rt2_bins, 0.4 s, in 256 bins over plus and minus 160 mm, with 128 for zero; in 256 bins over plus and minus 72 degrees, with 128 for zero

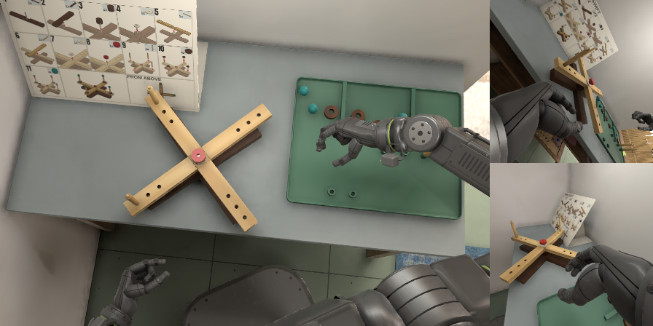R 356 -297 186, -17 58 -80, 96 28 0, 30, tips 13 18 104, 20 60 105, 5 60 105, -8 34 55, -18 33 50. L 287 109 107, 1 -100 1, -91 0 41, 8, tips 12 -25 105, 13 -54 106, 6 -37 62, -8 -33 55, -18 -33 50. Base. Camera 187 -37 1130, 23 -10 -97, -40 -92 0

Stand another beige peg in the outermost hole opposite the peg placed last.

0 110 54 121 117 125 114 160 128 128 128 128 128 128 128 128 128 128 128 128 128 128 128 128 128 128 128 128 128 230 128 128 128 128 128 128 128 128 128 128 128 128 128 128 128 128 128 128
